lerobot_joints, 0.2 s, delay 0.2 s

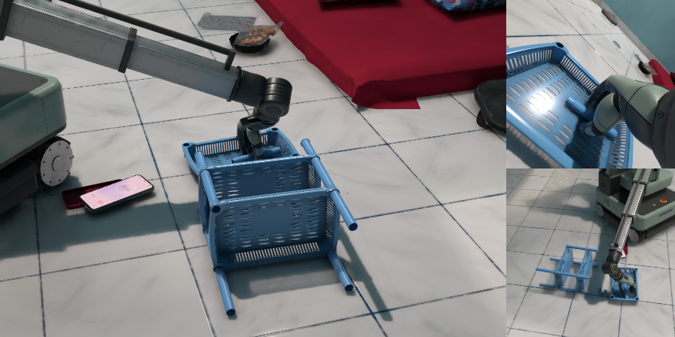R joints 58 69 238 220 34 -85 -125, 534 -579 19, 5 -3 -100, 52 85 0, 41, tips 15 19 124, 21 74 125, 4 75 125, -12 76 122. Torso joints 23. Camera -938 -1420 989, 75 42 -51, 49 -87 -1
{"j1.pos": 57.5, "j2.pos": 68.8, "j3.pos": 238.1, "j4.pos": 219.8, "j5.pos": 34.1, "j6.pos": -85.3, "j7.pos": -125.1, "grip.pos": 43, "thumb_x.pos": 15.2, "thumb_y.pos": 18.6, "thumb_z.pos": 124.1, "index_x.pos": 21.0, "index_y.pos": 74.3, "index_z.pos": 125.2, "middle_x.pos": 4.1, "middle_y.pos": 75.0, "middle_z.pos": 125.1, "ring_x.pos": -12.4, "ring_y.pos": 75.6, "ring_z.pos": 121.7, "t1.pos": 23.4}

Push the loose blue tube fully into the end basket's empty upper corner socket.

{"j1.pos": 57.5, "j2.pos": 68.8, "j3.pos": 238.0, "j4.pos": 219.9, "j5.pos": 34.0, "j6.pos": -85.3, "j7.pos": -125.1, "grip.pos": 35, "thumb_x.pos": 15.2, "thumb_y.pos": 22.6, "thumb_z.pos": 124.1, "index_x.pos": 21.0, "index_y.pos": 70.3, "index_z.pos": 125.2, "middle_x.pos": 4.1, "middle_y.pos": 70.0, "middle_z.pos": 125.1, "ring_x.pos": -12.4, "ring_y.pos": 70.6, "ring_z.pos": 121.7, "t1.pos": 23.4}
